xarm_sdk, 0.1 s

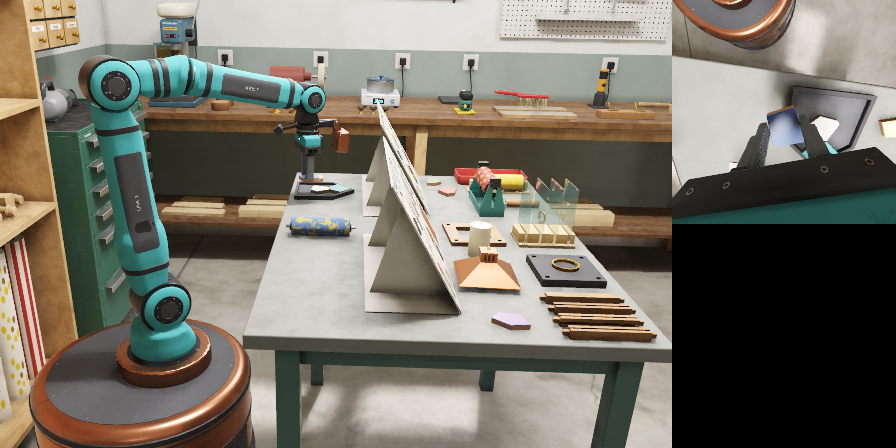R 521 115 90, 0 -1 -100, 1 100 -1, 42. Base. Camera 1 -1573 600, 32 88 -36, 94 -34 2
arm.set_servo_cartesian([520.9, 115.4, 89.7, -179.4, 0.0, 179.6])
arm.set_gripper_position(322)
base.move(0.0, 0.0, 0.0)

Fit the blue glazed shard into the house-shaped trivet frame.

arm.set_servo_cartesian([539.5, 185.1, 77.6, -179.8, 0.2, 166.1])
arm.set_gripper_position(227)
